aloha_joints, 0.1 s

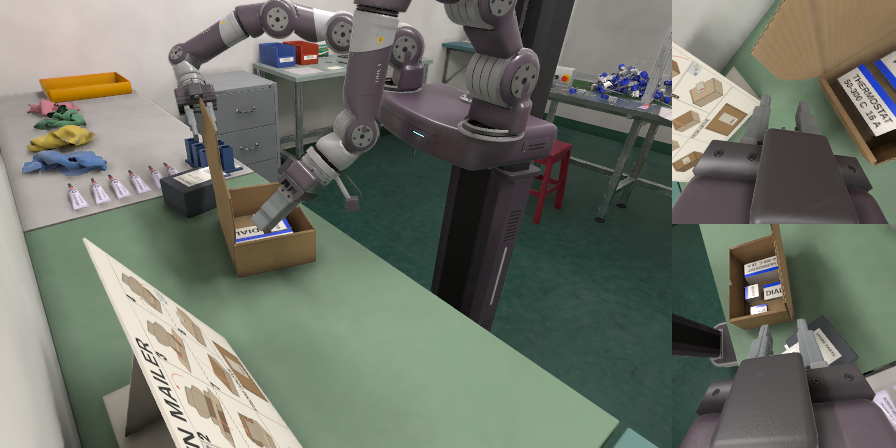R joints 21 79 -12 53 -136 -88 57, 582 -225 199, -4 77 -64, 100 0 -7, 36. L joints 4 33 23 115 -11 -38 -38, 538 195 165, 73 -7 -68, -51 -71 -48, 36. Torso joints 744. Base. Camera 678 839 545, -34 -79 -51, -92 38 2
[0.067, 0.577, 0.398, 2.012, -0.186, -0.668, -0.671, 0.39, 0.372, 1.375, -0.206, 0.919, -2.368, -1.530, 0.998, 0.38, 0.744, 0.000, 0.000, 0.000]

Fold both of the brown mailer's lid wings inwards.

[0.151, 0.604, 0.313, 1.972, -0.563, -0.532, -0.486, 0.39, 0.372, 1.376, -0.206, 0.918, -2.368, -1.530, 0.998, 0.38, 0.744, 0.000, 0.000, 0.000]
